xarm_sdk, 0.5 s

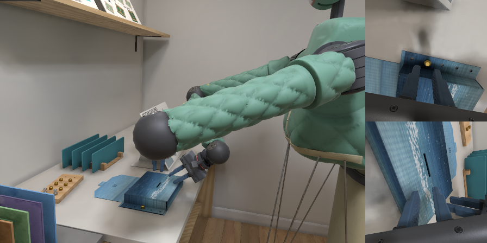R 582 87 61, 79 -5 -61, 61 -4 79, 23. L 674 -4 53, 0 0 -100, -100 5 0, 22. Base. Camera 357 1085 517, 19 -96 -22, -98 -21 5
right.set_servo_cartesian([582.3, 87.0, 61.4, 127.8, -0.3, 86.4])
right.set_gripper_position(177)
left.set_servo_cartesian([674.5, -3.6, 52.5, 180.0, 0.1, -92.6])
left.set_gripper_position(170)
base.move(0.0, 0.0, 0.0)

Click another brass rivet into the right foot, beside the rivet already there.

right.set_servo_cartesian([554.1, 70.2, 85.6, 128.6, -0.3, 86.9])
right.set_gripper_position(182)
left.set_servo_cartesian([768.6, 43.1, 87.2, 179.9, 0.1, -92.6])
base.move(-0.1, 0.0, 0.0)
